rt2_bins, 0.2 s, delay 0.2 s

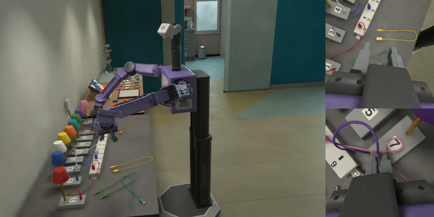R 653 -219 879, 33 46 -82, 81 -59 0, 10. L 529 469 1116, 6 -64 -76, -99 -15 5, 40. Base. Camera 470 1820 1757, -16 -92 -36, -98 19 -4

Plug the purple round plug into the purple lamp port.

0 129 128 126 128 128 128 254 128 128 128 128 128 128 147 128 128 128
